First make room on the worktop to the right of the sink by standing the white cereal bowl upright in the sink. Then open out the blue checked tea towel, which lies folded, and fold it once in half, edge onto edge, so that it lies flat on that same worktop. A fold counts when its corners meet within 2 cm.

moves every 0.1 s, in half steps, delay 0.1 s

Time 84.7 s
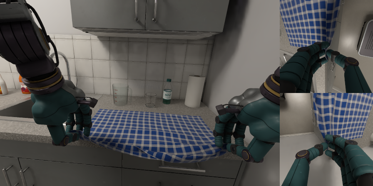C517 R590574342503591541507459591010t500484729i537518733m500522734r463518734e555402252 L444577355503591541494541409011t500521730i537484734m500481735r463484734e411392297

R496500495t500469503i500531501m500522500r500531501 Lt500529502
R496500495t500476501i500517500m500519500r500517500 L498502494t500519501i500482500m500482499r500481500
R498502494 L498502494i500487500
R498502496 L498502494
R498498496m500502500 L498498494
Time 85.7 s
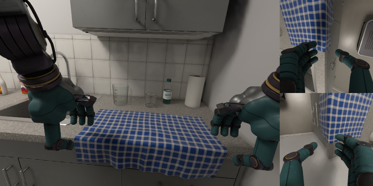C517 R590569341503591541506459591075t500447732i537549735m500550735r463550735e553399250 L444571354504591541494541409074t500553732i537450735m500450735r463450735e410387293

R499460522494500501500 L497460514494500502500e531480454
R497484529489498500500e474502552 L503482523490500502500e525498483
R498498531487498501500e480512556 L504496529490500502500e493512520
R499498529487500499500e482514554 L506498530490500502500e457516547
R498496527488500498500 L499496524489500500500e435520561
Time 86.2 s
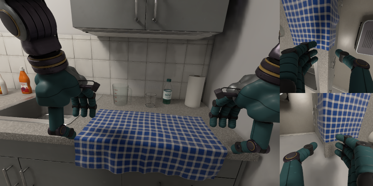C517 R591565348501594534506466594075t500447732i537550735m500550735r463550735e546397260 L446567359502594534493534406074t500553732i537450735m500450735r463450735e409385291

R494496533487500499500 L499496529487500499500e425528569
R498500546485500500500 L500498541485500500500e422540577
R498508562480500500500 L506504554480500500500e426556582
R500512572476500499500 L506508565478500499500e427572588
R498512577473500498500 L508510569476500499500
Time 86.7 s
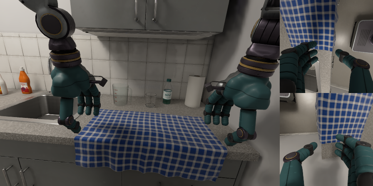C517 R591567360500598519507481598075t500447732i537550735m500550735r463550735e540405278 L447568370500598519493519402075t500553732i537450735m500450735r463450735e391395308

R498510577475500498500 L506508569476500499500
R496510571478500499500 L507508562478500499500
R498508555484500498500 L503504549484500498500
R499504538490500498500 L503502532490500498500
R498500516497500497500 L500500515497500497500
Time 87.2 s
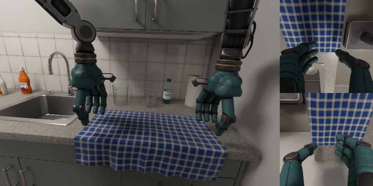C517 R591570375499600500507500600075t500447732i537550735m500550735r463550735e534423298 L449570383499600500493500400075t500553732i537450735m500450735r463450735e383413323

hold
hold
hold
R497496499 L499496498
hold
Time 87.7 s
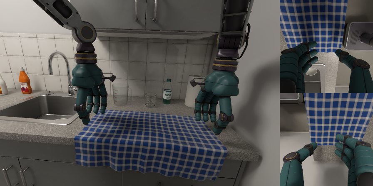C517 R590570376500600500507500600075t500447732i537550735m500550735r463550735e533423299 L449570384500600500493500400075t500553732i537450735m500450735r463450735e382414324

hold
R499496498 L499498498
hold
R499498498
L499496498
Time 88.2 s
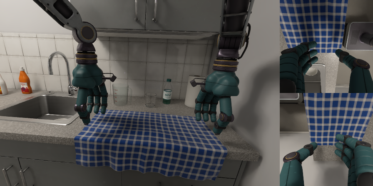C517 R591570376500600500507500600075t500447732i537550735m500550735r463550735e533423299 L449571384500600500493500400075t500553732i537450735m500450735r463450735e383414324

R498496496
hold
R497500493 L497502497
R496512486500502500500 L497514497
R495526478500506500500 L496530495
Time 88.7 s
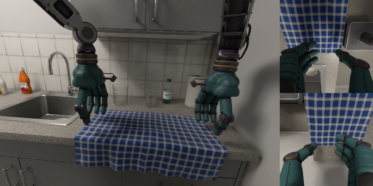C517 R591572375500600500507500600075t500447732i537550735m500550735r463550735e534423299 L449572384500600500493500400075t500553732i537450735m500450735r463450735e383415324

R496538469502508499500 L498540496
R496540471502506499500 L498544496
R497536477502504499500 L497540497502500499500
R497530488 L497532497
R497526493 L497524497
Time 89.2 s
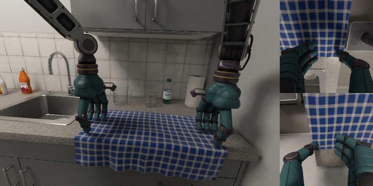C517 R590582370500600501512499599075t500447732i537550735m500550735r463550735e535425299 L449582384500600500493500400075t500553732i537450735m500450735r463450735e386421327

R496516495 L498516496
R497506499500500500500 L497506499
hold
Ri500501500r500501500
hold
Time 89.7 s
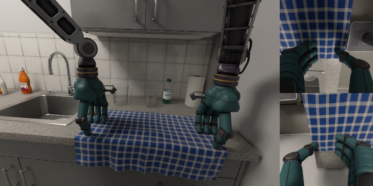C517 R590583370500600501512499599075t500447732i537550735m500550735r463550734e535427300 L449584384500600500493500400075t500553732i537450735m500450735r463450734e386422327

R498506496
Rt500503500i500497500m500497500r500498500 Lt500498500i500503500m500503500r500503500
R497502499t500505500i500495500m500495500r500495500 L497504499t500495500i500505500m500505500r500505500
L497502499
R498500501t500505500i500495500m500495500r500495500 L498502501i500505500m500505500r500505500
Rt500505500i500495500m500495500r500495500 Lt500495500i500505500m500505500r500505500
Rt500506500i500495500m500495500 L498502501t500495500i500505500m500505500r500505500
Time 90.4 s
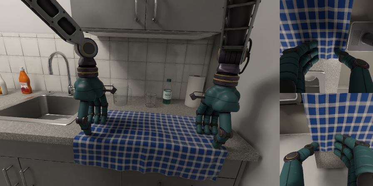C517 R590583370500600500512500599066t500451732i537544735m500545735r463545734e535427300 L449584384500600500493500400066t500550732i537455735m500455735r463455734e386422327

R497500499i500495500m500495500r500496500 Lt500495500i500505500m500505500r500505500
R498500501t500506500i500495500m500495500r500496500 L498502501t500495500i500505500m500505500r500505500
Rt500506500i500495500m500495500r500496500 L496502502t500495500i500505500m500505500r500505500
R496500502t500506500i500495500m500495500r500496501 Lt500495500i500505500m500505500r500504500
Rt500505500i500495500m500495500r500496501 L496502502t500495500i500505500m500505500r500504500
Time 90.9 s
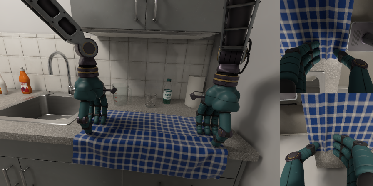C517 R591583371500600500512500599052t500457732i537537735m500538735r463539734e535427300 L449584384500600500493500400053t500544732i537463735m500463734r463462734e386423327

R496500502t500505500i500495500m500495500r500496500 Lt500495500i500505500m500505500r500504500
Rt500505500i500495500m500495500r500495500 L498502501t500495500i500505500m500505500r500504500
Rt500505500i500495500m500495500r500495500 Lt500495500i500505500m500505500r500504500
R497500499t500505500i500495500m500495500r500495500 L498502501i500505500m500505500r500504500
R498500501t500505500i500495500m500495500r500495500 Lt500496500i500505500m500505500r500504500
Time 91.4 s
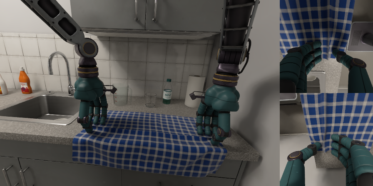C517 R591583371500600500512500599039t500463732i537529735m500531735r463533735e535428300 L450584385500600500493500400040t500539732i537470735m500470735r463467734e386423328

Rt500505500i500495500m500495500r500495500 L498502501t500496500i500505500m500505500r500504500
R496502502t500505500i500495500m500495500r500495500 L498502501t500496500i500505500m500505500r500504500
Rt500505500i500495500m500495500r500495500 Lt500496500i500505500m500505500r500504500
R496502502t500505500i500495500m500495500r500495500 L496502502t500496500i500505500m500505500r500504500
Rt500505500i500495500m500495500r500495500 Li500505500m500505500r500504501
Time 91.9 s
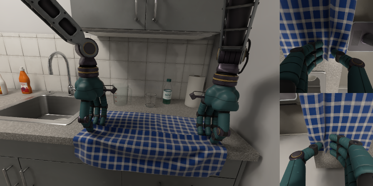C517 R591583372500600500512500599025t500470732i537522735m500524735r463526734e535428300 L450584385500600500493500400029t500534731i537477735m500476735r463473734e386423328

Rt500504500i500495500m500495500r500495500 Lt500496501i500505500m500505500r500504501
R496502502t500504500i500495500m500495500r500495500 L498504501i500505500m500505500r500504500
Rt500504500i500495500m500495500r500496500 Lt500496501i500505500m500505500r500505500
Rt500504500i500495500m500495500r500496500 L498504501t500495500i500505500m500506500r500505500
R498502501t500504500i500495500m500495500r500496500 Lt500495500i500505500m500505500r500505500
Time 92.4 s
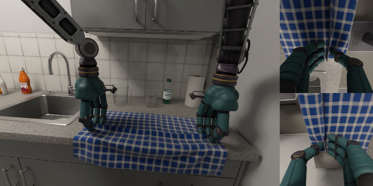C517 R591583372500600500512500599013t500475731i537515735m500517735r463519734e535428301 L450584386500600500493500400017t500529732i537484735m500483735r463480735e386424328

Rt500504500i500495500m500495500r500496500 L496506502t500495500i500505500m500506500r500505500
R498504501i500495500m500495500r500496500 L496506502t500496500i500505500m500506500r500505500
R496504502t500503501i500495500m500495500r500496500 Lt500496501i500505500m500506500r500505500
Rt500503501i500495500m500495500r500496500 Lt500496501i500505500m500506500r500505500
Rt500503501m500495500r500496501 L497506499t500496501i500504500r500505500
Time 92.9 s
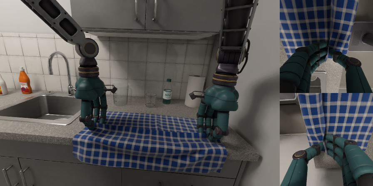C517 R591583373500600501512499599001t500480731i537508735m500510735r463513734e535429301 L450584386500600500493500400003t500523732i537491735m500492735r463487735e386424328

Rt500499501r500496501 Lt500501500i500503500r500505500
R497506499t500499500m500499499r500495500 Lr500505500
Rt500502500m500498499r500499500 Lt500498500r500501500
Rt500509497i500496498m500494498r500497498 Lt500490497i500504498m500506497r500503498
Rt500517493i500492496m500490496r500494496 Lt500482494i500508497m500509496r500506497
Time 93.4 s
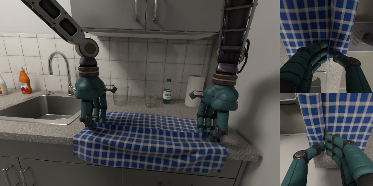C517 R591583373500600500512500599000t500480732i537505735m500509735r463508735e535429301 L450584386500600500493500400001t500523732i537495735m500494735r463492735e386424328

Rt500522490i500489495m500487494r500491495 Lt500478490i500510495m500512494r500509495
Lt500479491r500507497
Rt500520491i500496498
Rm500486495
Rr500499500
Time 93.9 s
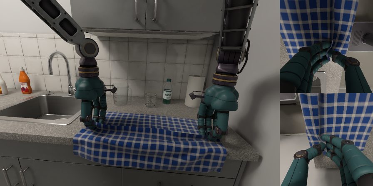C517 R591583373500600501512499599000t500484731i537495730m500510734r463500730e535429301 L450584386500600500493500400000t500519731i537503731m500491735r463501730e387424328

R497498499 L496500502
R496486502 L496488502
R497470503 L497472503e493496499
R497454503 L498454501m500516494e491486495
R498446501 L496448502e493486494
